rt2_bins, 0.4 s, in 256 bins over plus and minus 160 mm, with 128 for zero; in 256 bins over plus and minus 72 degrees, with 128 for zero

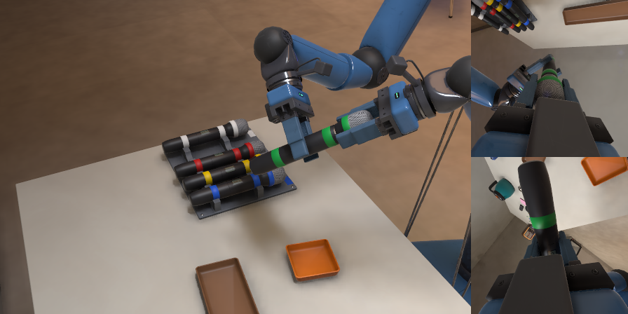R 631 -3 293, 21 77 -60, -72 -29 -63, 38. L 573 36 341, 66 -56 -50, 65 76 2, 47. Base. Camera 1148 652 916, -39 -70 -60, -85 52 -5

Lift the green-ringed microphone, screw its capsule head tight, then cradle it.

0 128 128 128 128 128 128 177 127 128 128 194 96 74 156 128 128 128
